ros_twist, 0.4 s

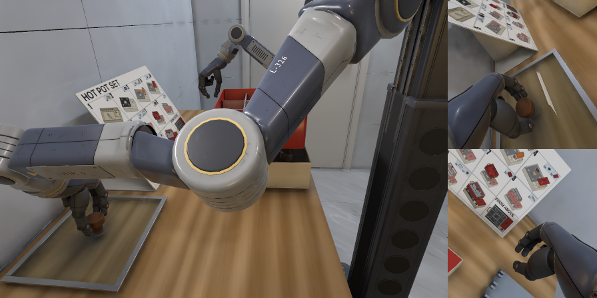R 464 -348 142, 0 0 -100, 96 26 0, 14, tips 15 32 125, 24 61 126, 6 61 125, -10 40 66, -22 39 60. L 561 287 42, 0 1 -100, -23 97 1, 43, tips 15 -18 124, 24 -76 125, 6 -76 126, -10 -40 63, -22 -39 56. Base. Camera 190 653 399, 21 -88 -43, -98 -21 -5

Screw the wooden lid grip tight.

right_twist: {linear: {x: -0.001, y: 0.001, z: 0.001}, angular: {x: 0.00, y: 0.00, z: 0.00}}
right_gripper: {position: 0.015}
right_thumb: {thumb_x: 0.000, thumb_y: 0.000, thumb_z: 0.000}
right_index: {index_x: 0.000, index_y: 0.000, index_z: 0.000}
right_middle: {middle_x: 0.000, middle_y: 0.000, middle_z: 0.000}
right_ring: {ring_x: 0.000, ring_y: 0.000, ring_z: 0.000}
right_little: {little_x: 0.000, little_y: 0.000, little_z: 0.000}
left_twist: {linear: {x: -0.002, y: -0.002, z: 0.000}, angular: {x: -0.01, y: 0.00, z: 1.94}}
left_gripper: {position: 0.043}
left_thumb: {thumb_x: 0.000, thumb_y: 0.000, thumb_z: 0.000}
left_index: {index_x: 0.000, index_y: 0.000, index_z: 0.000}
left_middle: {middle_x: 0.000, middle_y: 0.000, middle_z: 0.000}
left_ring: {ring_x: 0.000, ring_y: 0.000, ring_z: 0.003}
left_little: {little_x: 0.000, little_y: 0.000, little_z: 0.005}
cmd_vel: {linear: {x: 0.000, y: 0.000}, angular: {z: 0.000}}
